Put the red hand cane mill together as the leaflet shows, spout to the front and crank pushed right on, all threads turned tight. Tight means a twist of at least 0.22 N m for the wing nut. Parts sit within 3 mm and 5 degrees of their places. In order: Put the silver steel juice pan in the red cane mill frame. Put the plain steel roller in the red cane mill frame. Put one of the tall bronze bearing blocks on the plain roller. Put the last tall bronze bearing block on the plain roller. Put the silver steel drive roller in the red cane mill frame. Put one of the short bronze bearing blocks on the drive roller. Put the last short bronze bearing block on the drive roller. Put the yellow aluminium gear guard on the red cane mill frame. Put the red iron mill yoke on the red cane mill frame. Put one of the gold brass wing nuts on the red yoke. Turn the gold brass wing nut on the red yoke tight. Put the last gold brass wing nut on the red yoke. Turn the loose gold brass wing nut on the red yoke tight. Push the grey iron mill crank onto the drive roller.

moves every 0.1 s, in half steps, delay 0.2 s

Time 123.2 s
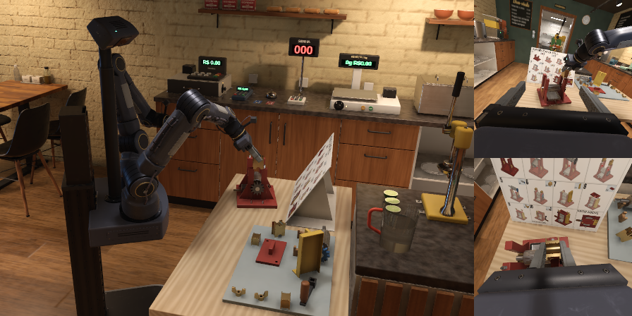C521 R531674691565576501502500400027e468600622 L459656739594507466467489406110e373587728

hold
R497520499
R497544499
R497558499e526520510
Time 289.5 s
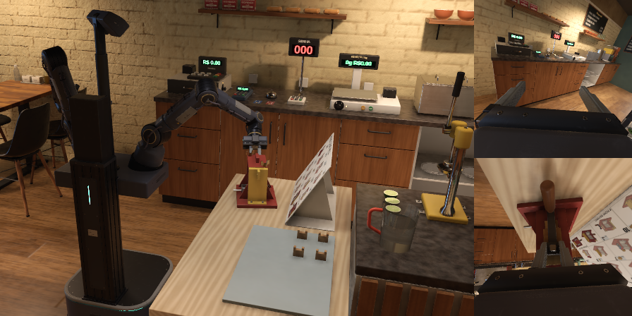C521 R528693727503565424600499503023e472613734 L332656845575507566566489426110e300587764

R497498503
R499498504
hold
hold
hold
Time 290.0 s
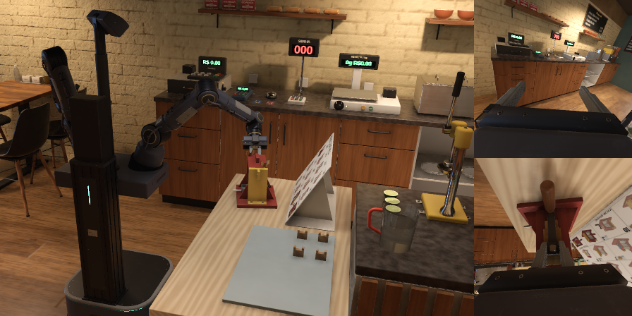C521 R528693727503565424600499502023e472614734 L332656845575507566566489426110e300587764

hold
hold
R497498503
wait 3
R499498499501500499517
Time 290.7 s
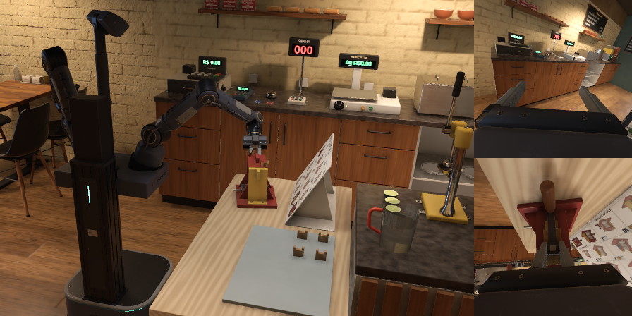C521 R528693728503565424600499503023e472614734 L332656845575507566566489426110e300587764

hold
hold
hold
hold
hold
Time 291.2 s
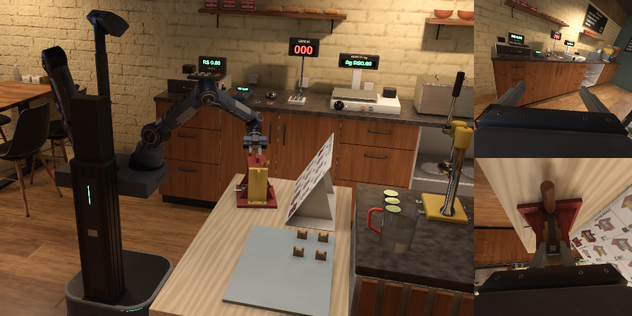C521 R528693728503565424600498503034e472613734 L332656845575507566566489426110e300587764

hold
hold
R496482518
R495466537500500500530
R486460541e495490511
